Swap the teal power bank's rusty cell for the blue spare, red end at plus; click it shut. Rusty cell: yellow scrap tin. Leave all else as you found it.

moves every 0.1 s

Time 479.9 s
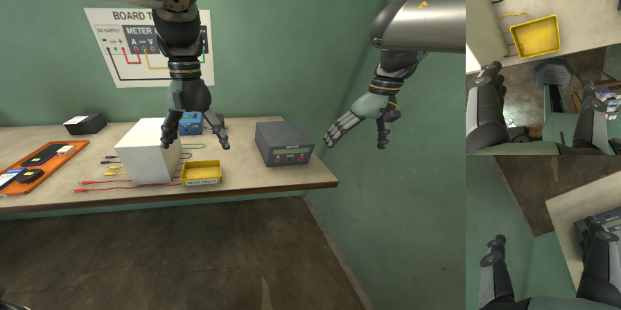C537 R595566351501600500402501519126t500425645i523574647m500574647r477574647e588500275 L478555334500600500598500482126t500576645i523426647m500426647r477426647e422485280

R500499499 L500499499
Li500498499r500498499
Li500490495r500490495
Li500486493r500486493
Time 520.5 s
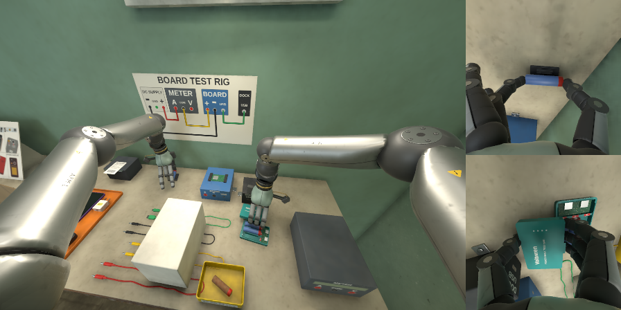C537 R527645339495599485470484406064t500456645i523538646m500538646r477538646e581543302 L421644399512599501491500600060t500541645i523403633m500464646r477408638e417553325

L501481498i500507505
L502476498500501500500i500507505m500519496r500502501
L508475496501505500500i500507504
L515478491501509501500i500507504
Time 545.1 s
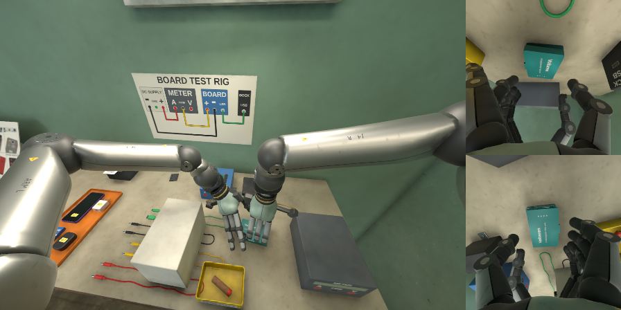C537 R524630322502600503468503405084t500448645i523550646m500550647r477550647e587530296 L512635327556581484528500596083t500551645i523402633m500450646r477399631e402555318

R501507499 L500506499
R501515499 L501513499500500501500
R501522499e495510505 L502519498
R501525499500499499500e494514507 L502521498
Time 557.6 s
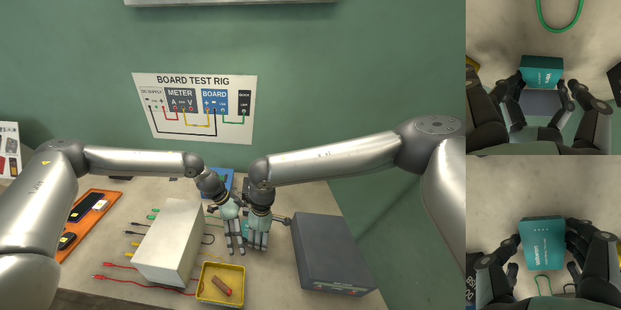C537 R525646321508600500474502403075t500453644i523545647m500545646r477545647e581538301 L513642327555582483529501596084t500551645i523397629m500450647r477397629e404559319

R501483499t500495501i500505500m500505500r500505500 L500484498
R503471498t500499500 L500471498
R505460497 L501460498e499478497
R506453497e508469486 L501454499
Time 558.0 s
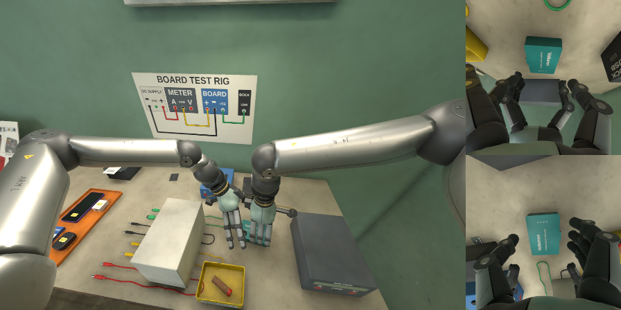C537 R527632321508600500474502404084t500448645i523550647m500550646r477550647e584531298 L512627326555582483528500596084t500551645i523397629m500450647r477397629e403552318

R507452497e504460481 L501452498
R507460497e503466482 L500460499
R505471498e503479487 L500471499
R503485499 L501485499
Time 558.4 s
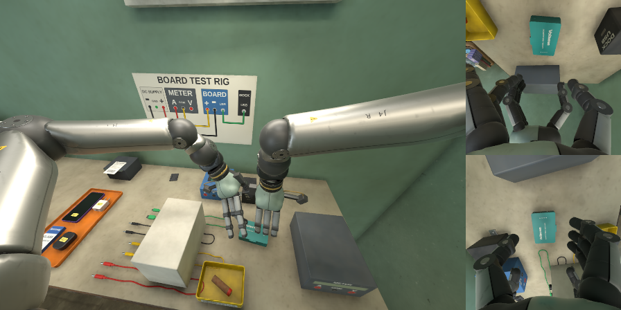C537 R529616321508600500474502404084t500448645i523550647m500550646r477550647e586517291 L512612327555582483528500596084t500551645i523397629m500450647r477397629e401544317

L501496499
hold
hold
hold
hold
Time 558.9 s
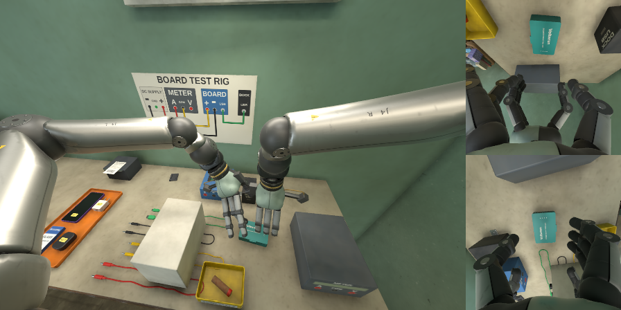C537 R529616320508600500474502404084t500448645i523550647m500550646r477550647e586516290 L512612326555582483529501596084t500551645i523397629m500450647r477397629e401543316

hold
hold
hold
hold
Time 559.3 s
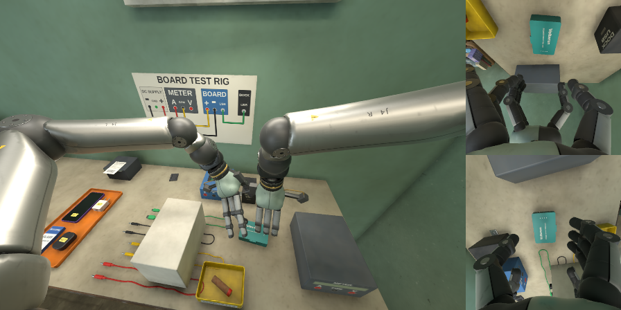C537 R529616320508600500474502404084t500448645i523550647m500550646r477550647e586516290 L512612326555582483529501596084t500551645i523397629m500450647r477397629e401544316

hold
hold
hold
hold
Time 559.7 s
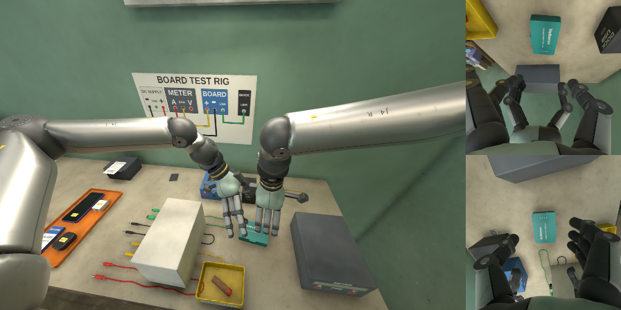C537 R529616320508600500474502404084t500448645i523550647m500550646r477550647e586516290 L512612326555582483529501596084t500551645i523397629m500450647r477397629e401544316

done
